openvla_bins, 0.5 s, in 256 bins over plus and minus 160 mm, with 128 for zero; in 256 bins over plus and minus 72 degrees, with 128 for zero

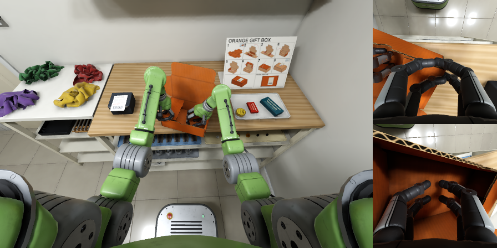R 31 -14 814, -47 46 75, -88 -33 -35, 15, tips 19 -15 146, 18 15 146, -18 16 146, -18 -17 147. L -113 -35 763, 2 56 83, -100 5 -1, 0, tips 18 4 140, 18 -7 133, -18 16 130, -18 22 146. Base. Head 0 56. Camera 1570, 0 -56 -83

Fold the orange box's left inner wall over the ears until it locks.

128 128 128 128 128 128 51 128 128 128 128 128 128 128 128 128 128 129 128 126 128 128 128 128 128 0 128 133 131 128 123 132 128 125 128 128 134 134 128 128 128 128 128
